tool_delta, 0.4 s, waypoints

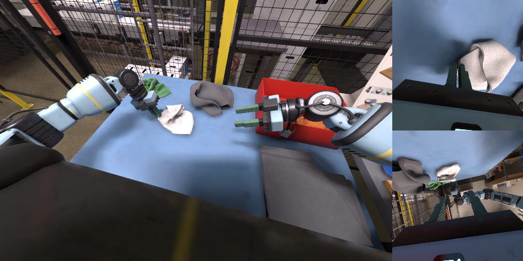R 146 337 297, -87 44 22, -24 0 -97, 50. L -189 482 440, 36 93 -3, 93 -36 -10, 6. Base. Head 14 54. Camera 500, 0 81 58, 100 0 0

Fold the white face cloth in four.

R500500500500500500500 L499505492500500500501 B500500500
